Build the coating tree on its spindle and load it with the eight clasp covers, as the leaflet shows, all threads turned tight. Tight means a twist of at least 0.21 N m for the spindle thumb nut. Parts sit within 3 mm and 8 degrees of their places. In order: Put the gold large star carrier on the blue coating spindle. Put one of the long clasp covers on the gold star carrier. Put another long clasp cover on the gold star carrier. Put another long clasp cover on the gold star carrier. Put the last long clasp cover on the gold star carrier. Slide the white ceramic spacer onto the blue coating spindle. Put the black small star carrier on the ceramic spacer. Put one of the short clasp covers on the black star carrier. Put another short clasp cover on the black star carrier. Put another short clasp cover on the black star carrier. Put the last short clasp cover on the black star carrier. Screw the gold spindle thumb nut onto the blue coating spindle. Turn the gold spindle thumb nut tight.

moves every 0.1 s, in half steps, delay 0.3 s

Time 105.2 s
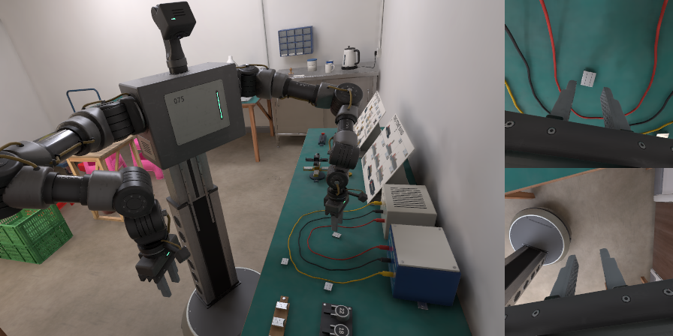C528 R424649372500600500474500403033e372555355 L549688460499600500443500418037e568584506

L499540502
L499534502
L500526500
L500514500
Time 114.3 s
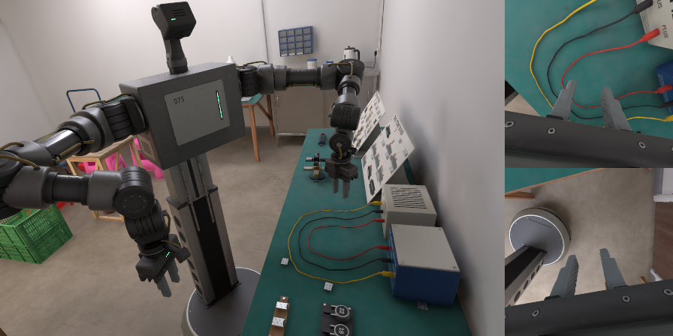C528 R424649372500600500474500403033e372555355 L552659463499600499558500418037e573565512

L458498401500474500500e453488396
L457500398498474499500e449492405
L458504401498474499500e444508409
L458510401500474500500e436516412
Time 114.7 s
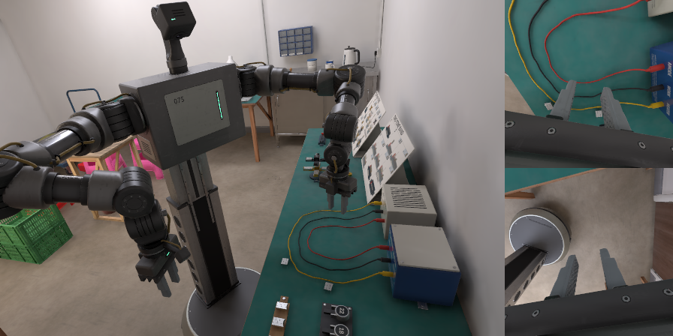C528 R424649372500600500474500403033e372555355 L544659441499600500573501432037e564565489

L459524406500474500500e430528418
L463544412498476499500e426538427
L468564424498480499500
L476580442498486499500
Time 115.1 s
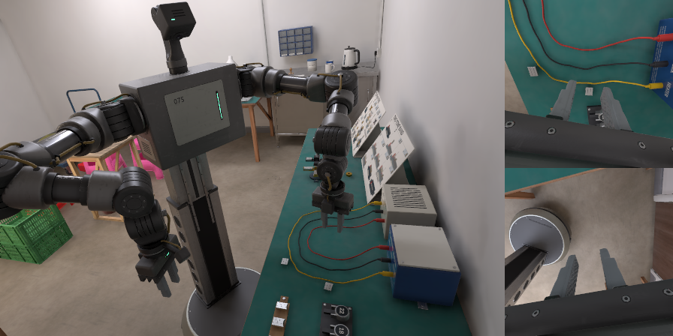C528 R424649372500600500474500403033e371555355 L534661420499600500585501447037e551568470

L486588463
L494580481498498499500
L497564494
L500542500
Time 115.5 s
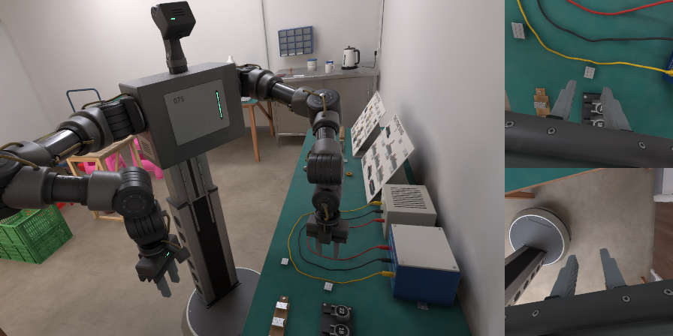C528 R424649372500600500474500403033e372555355 L528675405499600500591501459037e534580458

hold
hold
hold
hold
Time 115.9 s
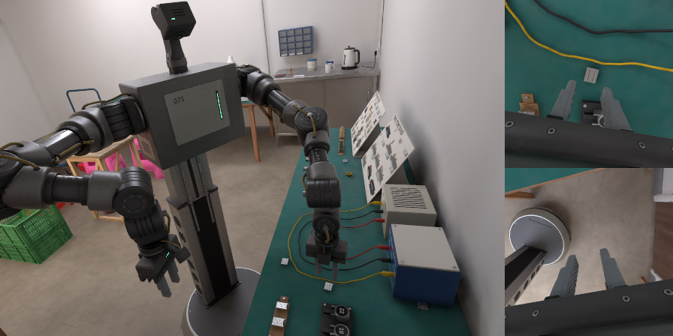C528 R424649372500600500474500403033e372555355 L527686403499600500592501460037e529587456

L504520500
L506540501501502498500
L504550502
L503544499
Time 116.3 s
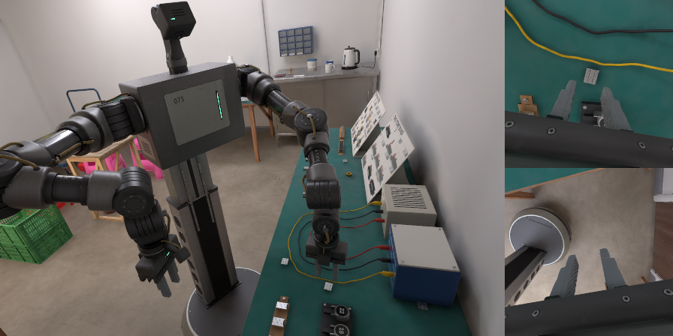C528 R424649372500600500474500403033e372555355 L528688403500600499591500460037e528588456

L502538501
L502528501
L500516500
hold
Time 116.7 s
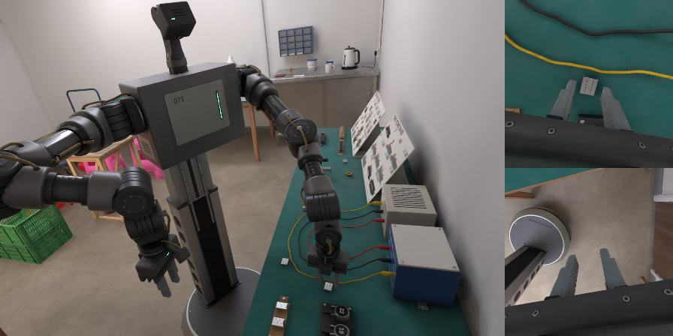C528 R424649372500600500474500403033e372555355 L528697403500600500591500459037e520595455

hold
L500500500500500500463
hold
hold
hold
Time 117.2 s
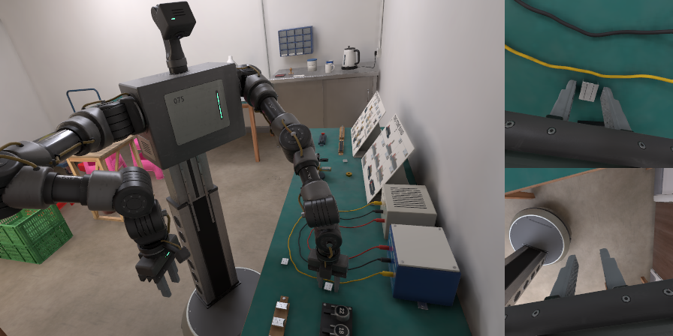C528 R424649372500600500474500403033e372555355 L528699403500600500591500459037e517597454

hold
hold
L500496500
L500478500
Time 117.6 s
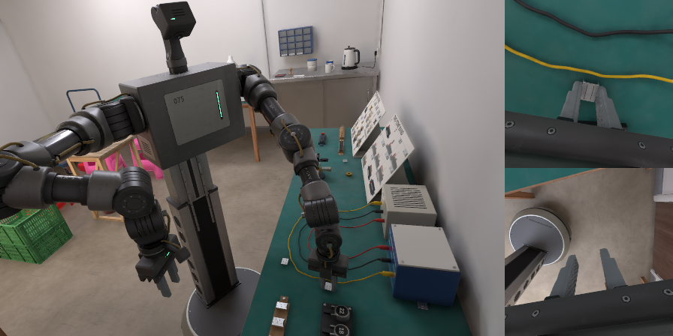C528 R424649372500600500474500403033e372555355 L528700403500600500591500459021e517597454

L500456500
L503426506
L505406512e580426520
L510398524e582422530
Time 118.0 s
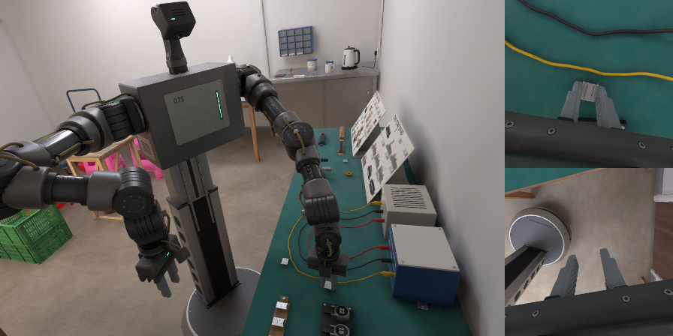C528 R424649372500600500474500403033e372555355 L528695403501600500591499459021e522594455

L514402541e580430540
L525414561501498503500e585440557
L531432578501496503500
L537456592
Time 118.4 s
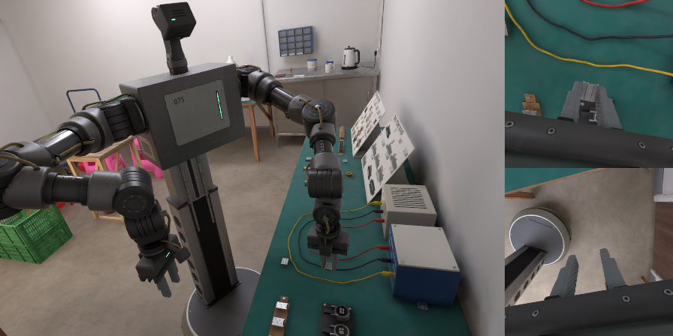C528 R424649372500600500474500403033e371555355 L530675408501600499591499459021e540578462

L541474598502496501500
L542488604
L541496603502498501500
L540500605502498501500e551492592
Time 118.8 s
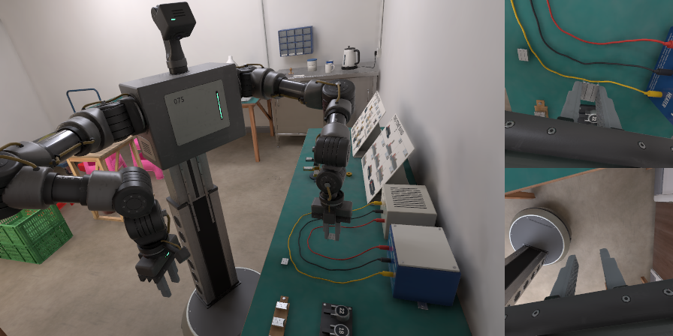C528 R424649372500600500474500403033e371555355 L538664426500600499592499461021e557571478

L540502605502496501500e543492593
L535502605e539492598
L534502606502498501500
L533500604500498500500
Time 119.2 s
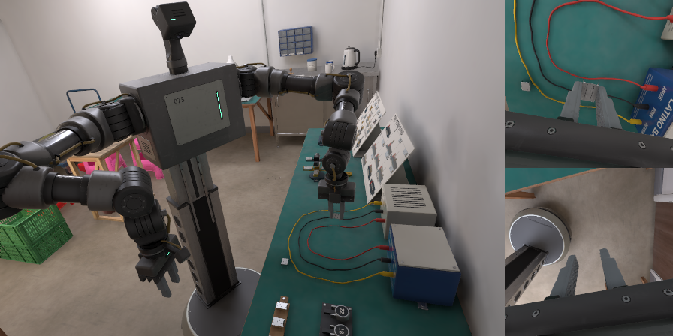C528 R424649372500600500474500403033e372555355 L546663448500600499593499463021e568570499

L532500603500496500500
L528500605
L526500609502498501500
L523500605502496501500
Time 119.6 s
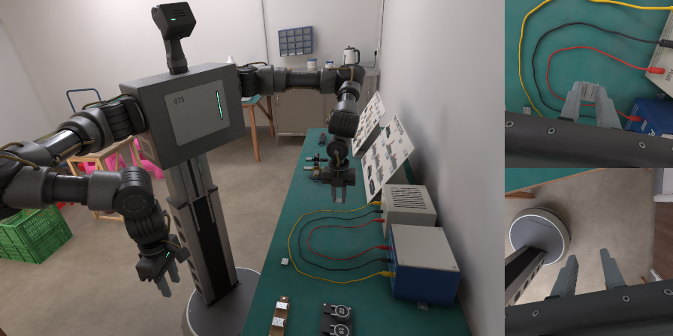C528 R424649372500600500474500403033e371555355 L554663470500600499594499465021e574569521

L521500606
L518500607500498500500e486488612
L512500610500498500500
L505500609500496500500
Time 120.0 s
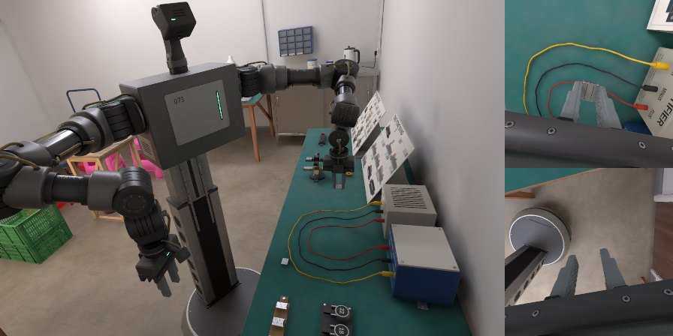C528 R424649372500600500474500403033e371555355 L559663493500600500594500467021e575568545

L502502607
L497500609
L488500609500498500500
L480500607500496500500
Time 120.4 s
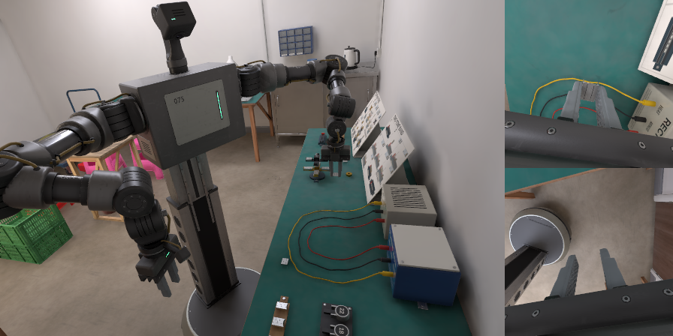C528 R424649372500600500474500403033e372555355 L561664517500600499595500469021e568566570

L475500607
L473502606502498501500
L474506604e421486585
L475512598500498500500
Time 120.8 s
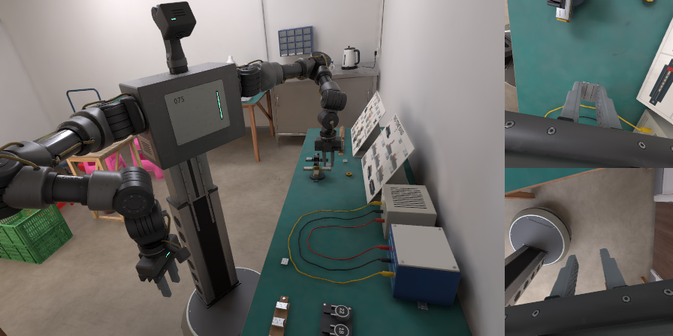C528 R424649372500600500474500403033e372555355 L557664540500600499595500470021e555563593

L478516584
L485522562
L491524538
L496516516
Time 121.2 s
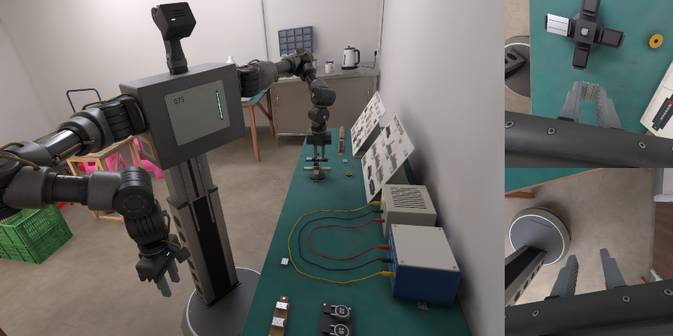C528 R424649372500600500474500403033e371555355 L552666561500600499596500471021e539560609

L500506504
hold
hold
hold
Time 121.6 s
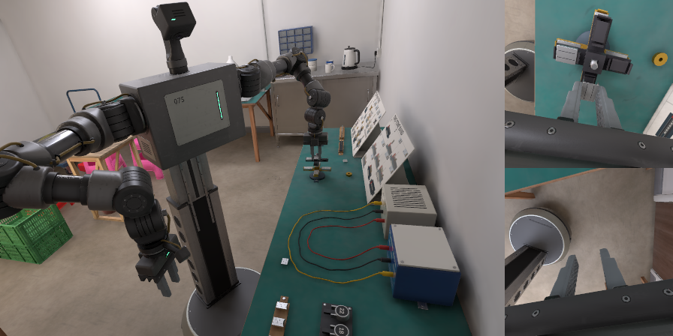C528 R424649372500600500474500403033e371555355 L551669566500600500596500471021e537559610

hold
L497510501501498498500
L496518500
L496520498
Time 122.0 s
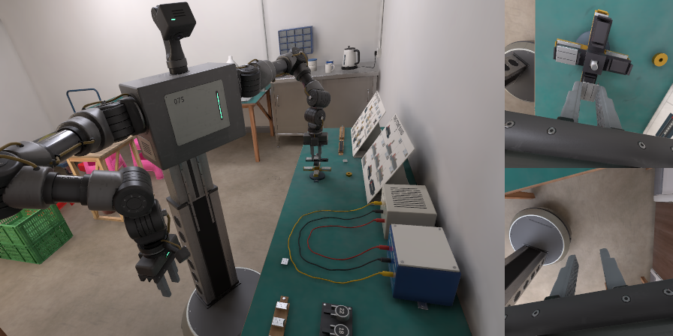C528 R424649372500600500474500403033e372555355 L550669566500600500596500471021e537559610

L498518499500498500500
L500516500
L500514500
hold
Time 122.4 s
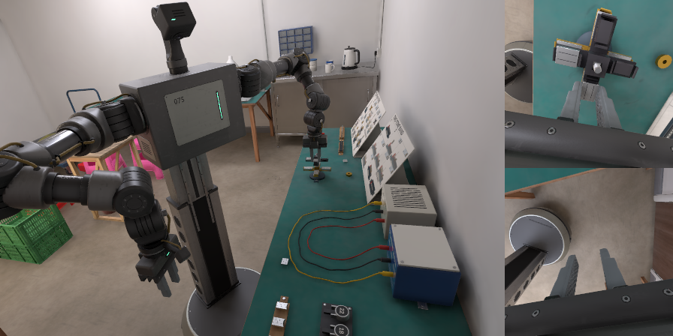C528 R424649372500600500474500403033e372555355 L550673566500600500596500473021e539560609

hold
hold
L500502500500500500516
hold
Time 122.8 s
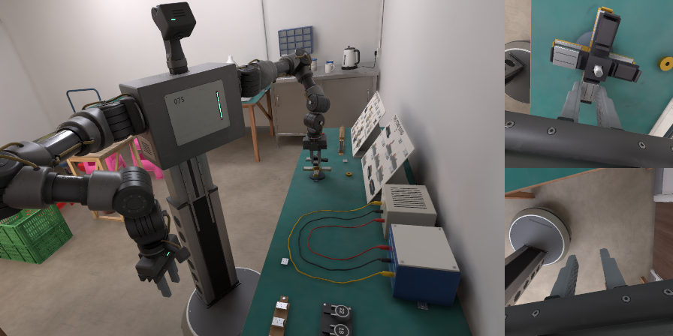C528 R424649372500600500474500403033e372555355 L550675566501600500596499473021e540561608

hold
hold
L500496500
L499476497499500502500
L502454488
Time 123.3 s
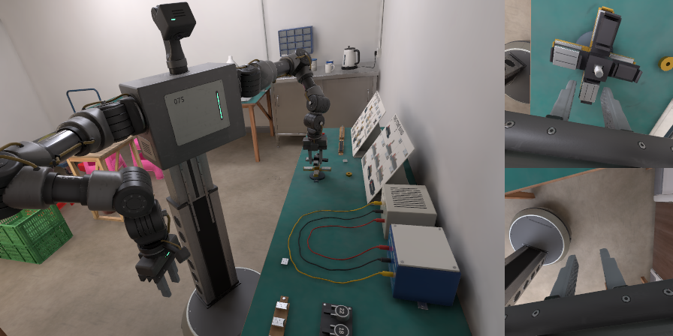C528 R424649372500600500474500403033e372555355 L550675566501600500596500473037e540561608

L507450456
L514458422
L520474398
L522486390500502500500
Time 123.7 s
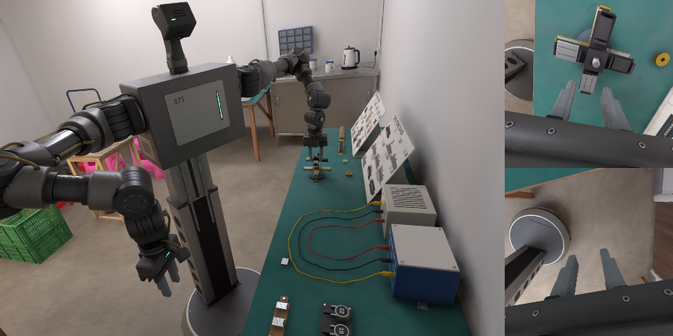C528 R424649372500600500474500403033e372555355 L550668562500600500596500473037e539559608

L521494389
L518496389
L511498390e571516393
L507498388e563512386
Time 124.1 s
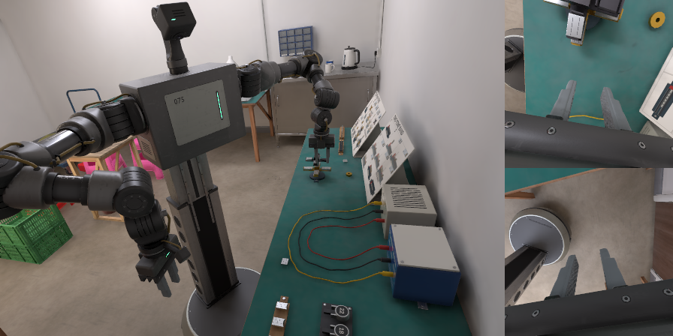C528 R424649372500600500474500403033e372555355 L555664539500600500596500472037e555564592

L503498388e554508381
L495500386
L485500388500502500500
L476500392
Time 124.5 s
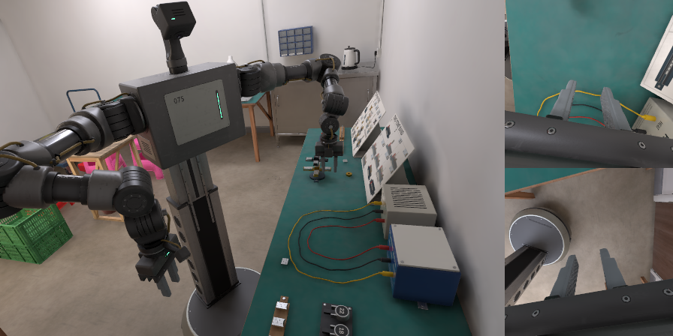C528 R424649372500600500474500403033e372555355 L556664516500600500596500472037e569567568

L468498395
L459498397
L448500402
L440500407500502500500e492502378
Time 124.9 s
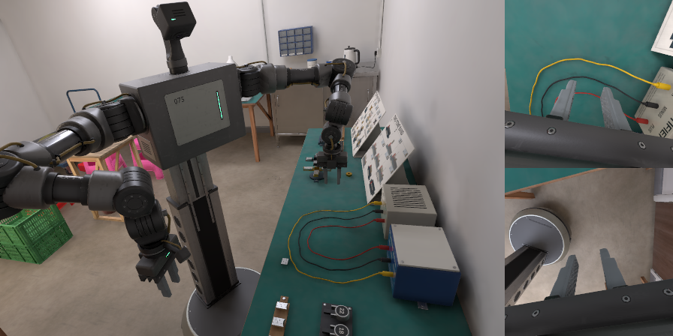C528 R424649372500600500474500403033e372555355 L552663492500600500596500472037e575569542

L432498410e484486372
L429498417e476488379
L421498422e468500386
L415500426e460504388
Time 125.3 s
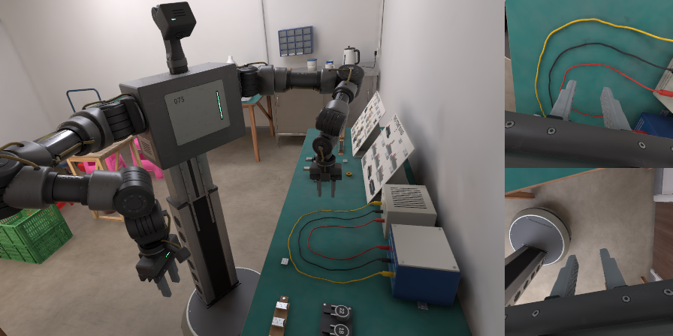C528 R424649372500600500474500403033e372555355 L539663471500600500596500471037e573569515

L416500428e450486385
L416500428e441490389
L415508430500502500500e437504401
L416520433e433522413
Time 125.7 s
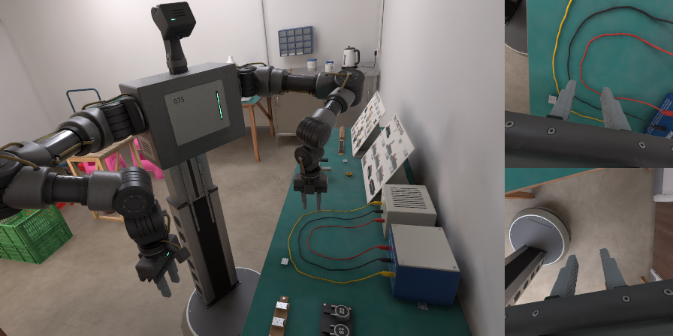C528 R424649372500600500474500403033e372555355 L522663455500600500596500471037e564568489

L421538436e430536422
L431554443497502501500e434550440
L450570458e446554460
L468580471e456560477
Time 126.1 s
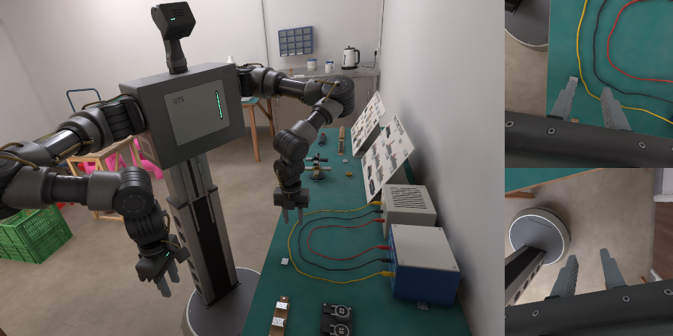C528 R424649372500600500474500403033e372555355 L504668440500600500595500470037e550572470

L484570487e474564498
L495552497
L500528500
L502510501
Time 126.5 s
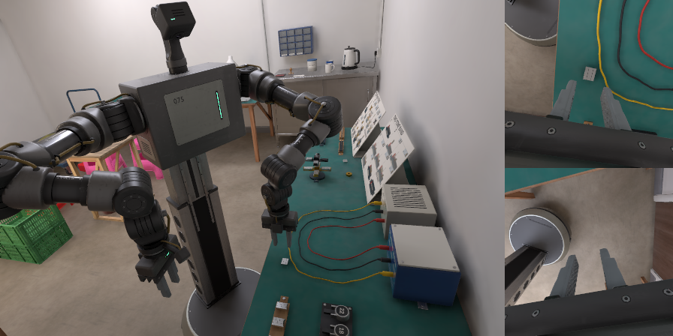C528 R424649372500600500474500403033e372555355 L496683433500600500595500469037e540585464

hold
hold
L503518499500498500500
L507538499
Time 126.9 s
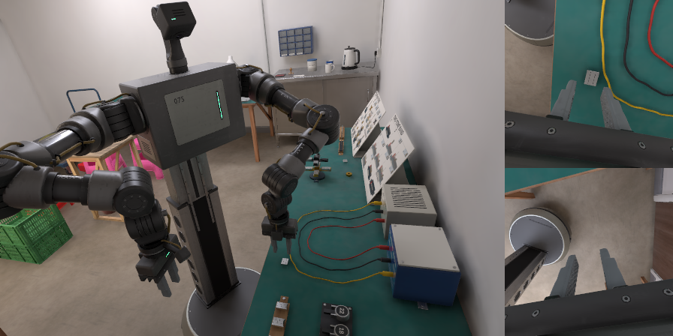C528 R424649372500600500474500403033e372555355 L496687433500600499595500469037e539588465

L507546499
L505544498501500498500
L502536501
L500526500
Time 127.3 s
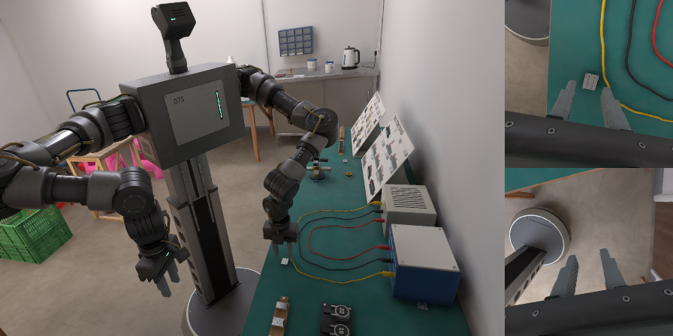C528 R424649372500600500474500403033e372555355 L497693433500600500595500470037e538592466

L500514500
hold
hold
hold
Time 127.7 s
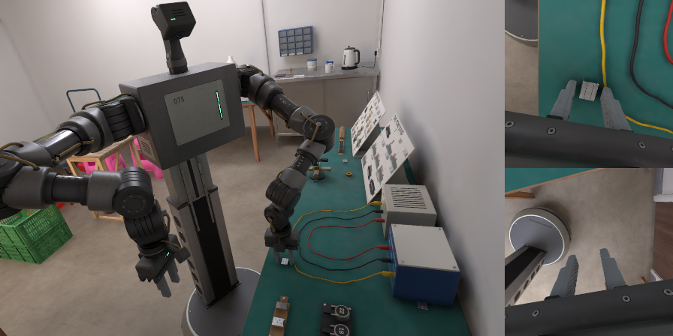C528 R424649372500600500474500403033e372555355 L497699433501600500595500470037e536596466

L500500500500500500463
hold
hold
hold
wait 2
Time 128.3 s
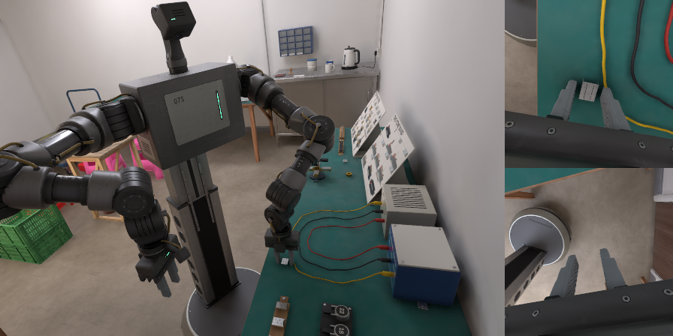C528 R424649372500600500474500403033e372555355 L497699433501600500595500470023e536597466

L500488500
L500466500499500502500
L502438501e522454496
L503414504
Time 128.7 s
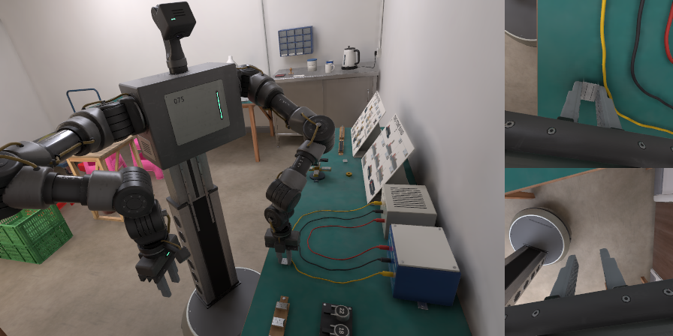C528 R424649372500600500474500403033e372555355 L497699433500600500595500470021e536596466

L507400508
L515396515
L529402527e543424518
L546412542e550408529
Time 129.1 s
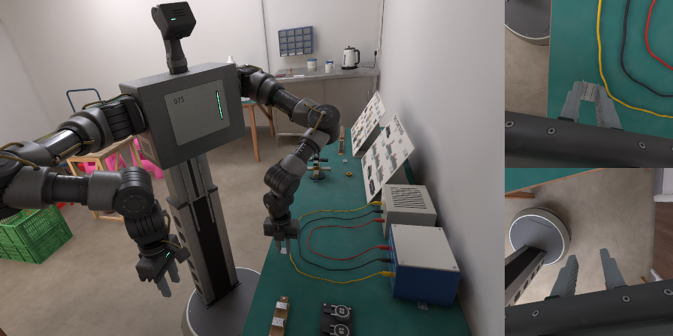C528 R424649372500600500474500403033e372555355 L498682434500600499595500470021e542585465

L560430554e555418545
L570450564502498501500e564442568
L577470572
L581486574
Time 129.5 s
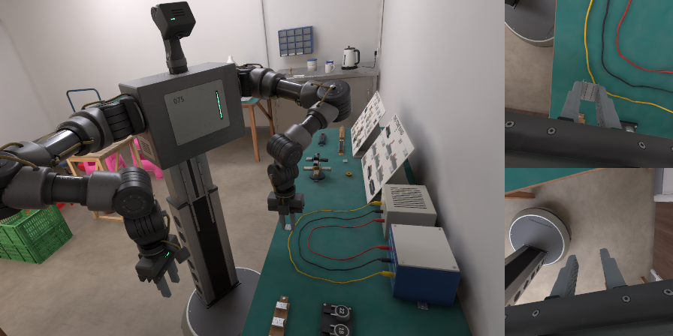C528 R424649372500600500474500403033e372555355 L507663442500600499595500470021e552567472

L581496577
L580500579
L576500579e543490607
L574500582e538488613
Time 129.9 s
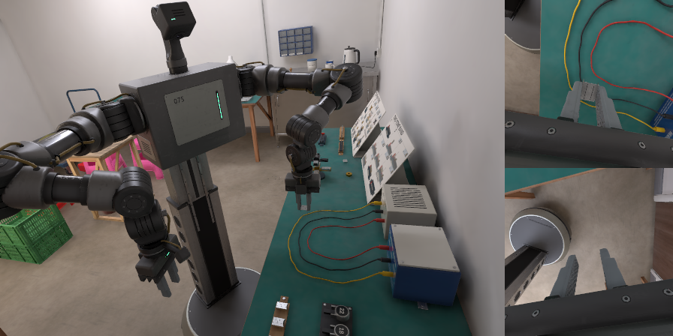C528 R424649372500600500474500403033e371555355 L524659457499600500596500471021e566563492

L570502585e529502620
L567502587
L563500590
L560500593
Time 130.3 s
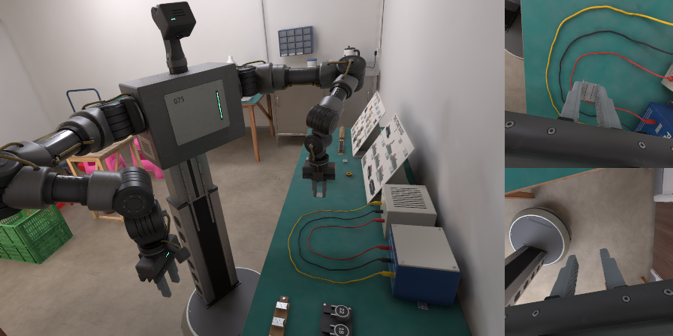C528 R424649372500600500474500403033e371555355 L539659475499600499596500471021e574562517

L555500597501498498500
L550500599
L541500601e477498621
L535502605e468498621
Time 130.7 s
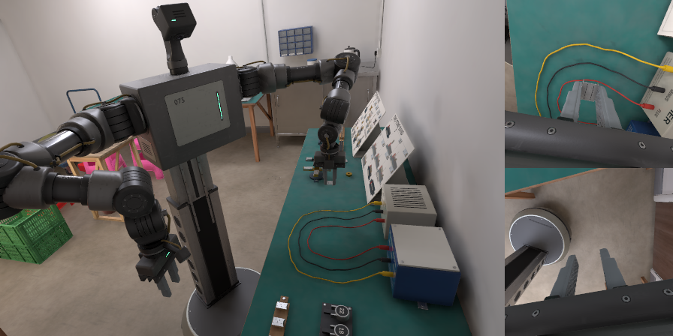C528 R424649372500600500474500403033e371555355 L552659495500600500596500471021e575562544

L528500605e460498619
L520500608
L509500607
L501500609500498500500
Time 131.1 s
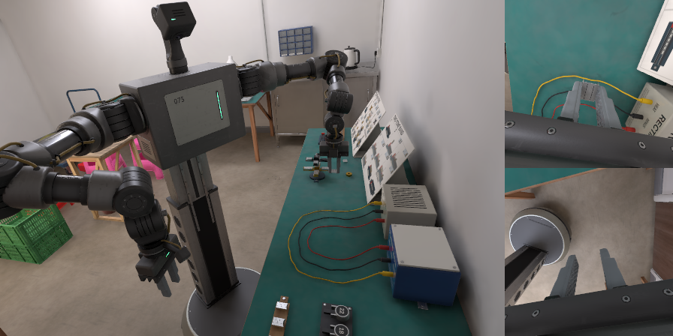C528 R424649372500600500474500403033e372555355 L560659517500600500596500472021e568562571

L494500610
L488500612
L485502610
L483502609
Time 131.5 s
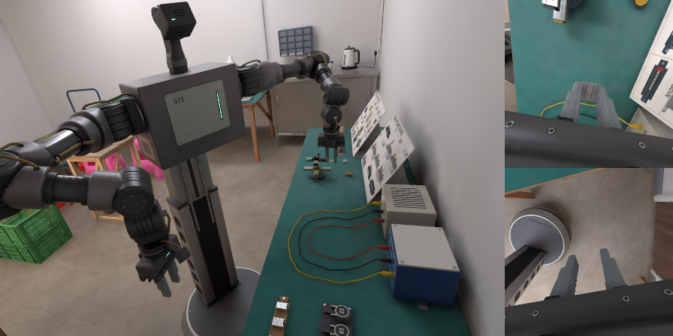C528 R424649372500600500474500403033e371555355 L561659540500600499596500472021e553564595

L484500607
L485502610e404500562
L487514602e417506546
L487532588
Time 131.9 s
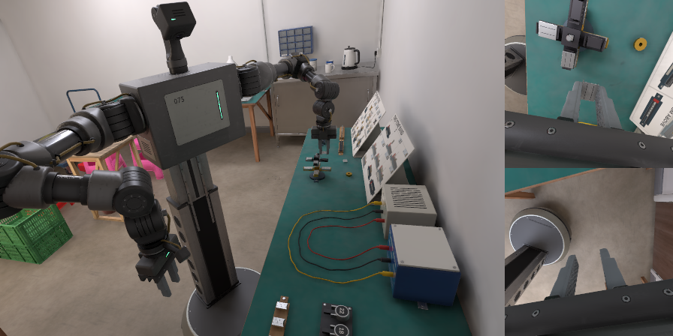C528 R424649372500600500474500403033e371555355 L558659564500600499596500472021e533564613

L491542563
L496544534
L500534513
hold
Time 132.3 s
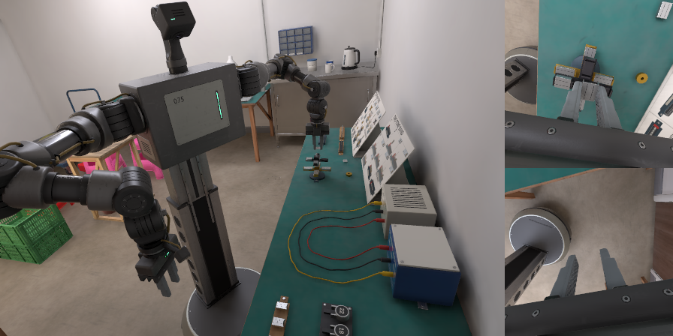C528 R424649372500600500474500403033e372555355 L555665583500600499596500472021e519565620

hold
hold
hold
hold
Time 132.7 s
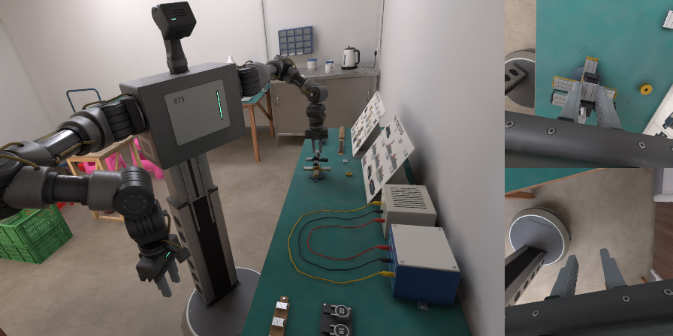C528 R424649372500600500474500403033e372555355 L555670584500600499596500472021e519566620

L501510498
L502518496503502499500
L502518496501504498500e507512495
L501516498e505512496
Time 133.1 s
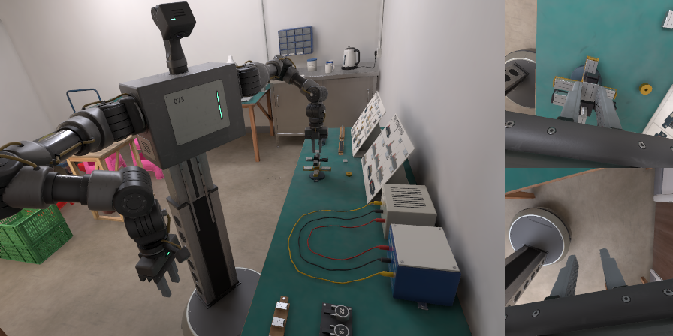C528 R424649372500600500474500403033e372555355 L555670584500600499596500473021e520566620

L500516500e504508497
L500514500500500500500e507508495
Le504504497
L500502500
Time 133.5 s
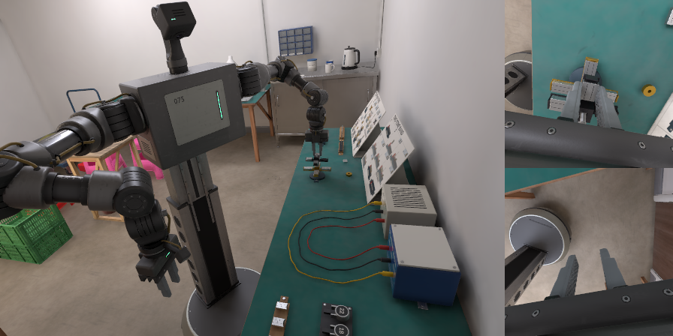C528 R424649372500600500474500403033e372555355 L555674584500600500596500471021e521568619

hold
hold
L500502500500500500516
hold
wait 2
